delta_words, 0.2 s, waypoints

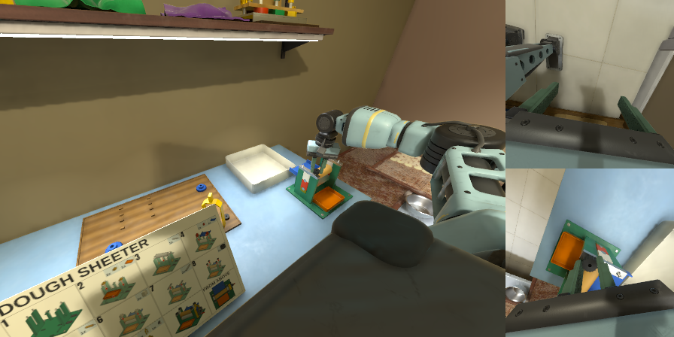R 268 420 565, 0 100 0, -97 0 23, 25. L -256 1026 -286, 1 100 0, -83 0 -55, 110. Base. Camera 1443, 0 59 81, 100 0 0

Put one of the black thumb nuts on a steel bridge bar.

R down 6 tipaway 0 close 9 L right 0 B500500500
